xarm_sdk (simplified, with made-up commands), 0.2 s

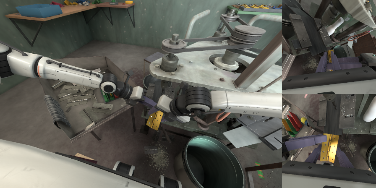R 415 11 630, 23 38 -90, -8 -91 -40, 63. L 460 33 650, 26 -70 -66, -25 -71 66, 16. Head 15 48. Camera 146 20 1081, 65 17 -74, 26 -97 0
right.set_servo_cartesian([415.3, 10.6, 629.9, -155.8, -10.0, -9.7])
right.set_gripper_position(421)
left.set_servo_cartesian([459.8, 32.7, 650.1, 135.1, -20.8, 0.4])
left.set_gripper_position(109)
head.move(15.0, 48.0)

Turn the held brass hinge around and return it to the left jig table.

right.set_servo_cartesian([415.3, 10.2, 630.1, -155.7, -10.0, -9.9])
right.set_gripper_position(402)
left.set_servo_cartesian([459.5, 29.6, 646.1, 135.1, -20.9, 0.5])
